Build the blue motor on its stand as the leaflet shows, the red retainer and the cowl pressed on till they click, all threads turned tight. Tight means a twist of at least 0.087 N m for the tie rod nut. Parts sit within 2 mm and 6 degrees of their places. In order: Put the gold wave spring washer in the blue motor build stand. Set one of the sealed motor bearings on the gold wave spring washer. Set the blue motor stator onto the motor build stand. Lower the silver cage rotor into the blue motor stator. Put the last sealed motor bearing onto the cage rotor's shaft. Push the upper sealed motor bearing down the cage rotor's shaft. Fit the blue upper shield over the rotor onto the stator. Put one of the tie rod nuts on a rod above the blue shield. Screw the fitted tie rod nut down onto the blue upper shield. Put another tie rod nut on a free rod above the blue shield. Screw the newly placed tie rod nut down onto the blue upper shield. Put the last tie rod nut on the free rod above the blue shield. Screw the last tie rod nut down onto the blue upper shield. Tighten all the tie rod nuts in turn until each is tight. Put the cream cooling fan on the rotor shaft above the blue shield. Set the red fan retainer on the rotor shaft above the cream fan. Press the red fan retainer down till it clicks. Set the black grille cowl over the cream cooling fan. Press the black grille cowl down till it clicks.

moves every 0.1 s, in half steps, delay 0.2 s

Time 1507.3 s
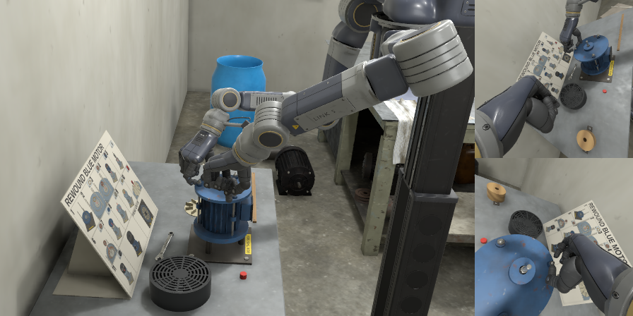C525 R484676579499600498436498423009t517530606i518564608m506543574r490540566l479539559e570638630 L505644505500600500570501428000t521456580i517452625m506456574r490460566l478461559e577550451

hold
hold
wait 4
R502498504
hold
R503500502
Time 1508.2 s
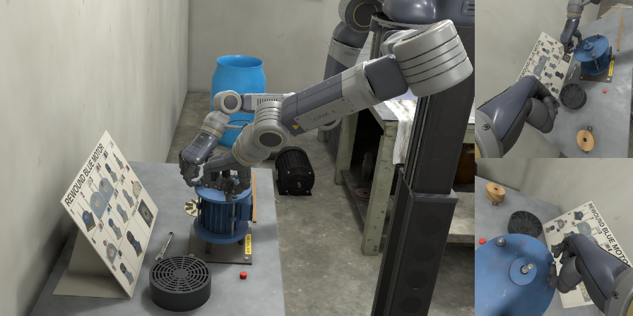C525 R484677579497600496436495423009t517530606i518564608m506543574r490540566l479539559e572638630 L505644505500600500570501428000t521456580i517452625m506456574r490460566l478461559e577550451

hold
Rt500504500i500495500
R503498502t501505500i501495500
Rt500504500i501494500
Rt500503500i501494500
Ri501494500
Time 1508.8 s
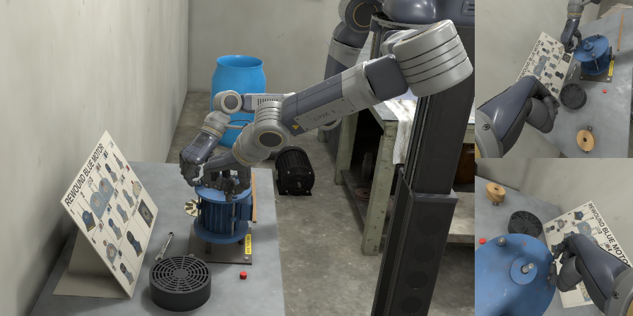C525 R484677579497600496437495423003t518533606i518560608m506543574r490540566l479539559e572638630 L505644505500600500570501428000t521456580i517452625m506456574r490460566l478461559e577550451

R503498502t500497500i500494500
Rt500498500i500499499
Rt501501498i501497497m500500499r500500498l500500499
R502500504t501504498i501496496m500500497r500500497l500500497
Ri501495497
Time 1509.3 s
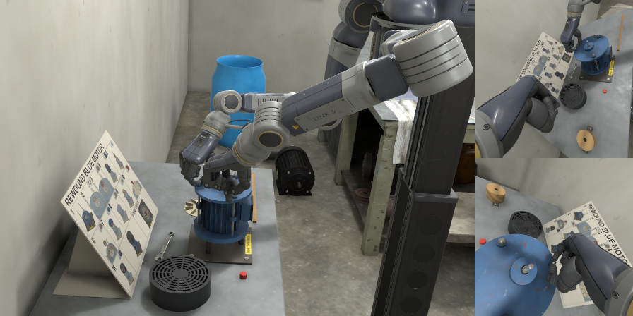C525 R484677579497600496437495423002t517533607i519556609m506543574r490540566l479539559e572638630 L505644505500600500570501428000t521456580i517452625m506456574r490460566l478461559e577550451

Rt500503499m500500497r500500497
Rm500500497r500500497l501501498
Rm500500497l501501498
Rm500500497r500500497l501501498
Rm500500497l500500498
